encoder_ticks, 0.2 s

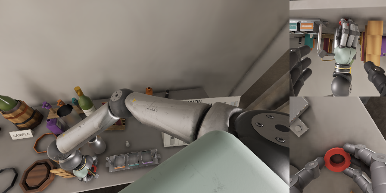R joints 69 -17 -115 68 -66 -13 53, 376 147 18, 1 -1 -100, -56 83 -1, 42, tips 0 -31 145, 23 19 147, 0 29 146, -23 15 147. L joints -36 75 -66 129 52 11 -68, 230 213 146, 77 -51 -39, 55 84 0, 94, tips 0 57 145, 23 -55 147, 0 -55 147, -23 -55 147. Torso joints 842. Base. Head -30 50. Camera 119 -35 784, 56 -32 -77, -50 -87 0
2834,1856,741,2824,1296,1905,2652,42,0,-31,145,23,19,147,0,29,146,-23,15,147,1639,2903,1300,3519,2642,2168,1278,94,0,57,145,23,-55,147,0,-55,147,-23,-55,147,842,0,0,2048,1706,2617

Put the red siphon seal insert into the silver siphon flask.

2833,1856,741,2824,1296,1905,2652,26,0,-20,143,23,12,145,0,25,145,-23,8,145,1639,2903,1300,3519,2642,2168,1278,95,0,58,145,23,-55,147,0,-55,147,-23,-55,147,842,0,0,2048,1707,2617
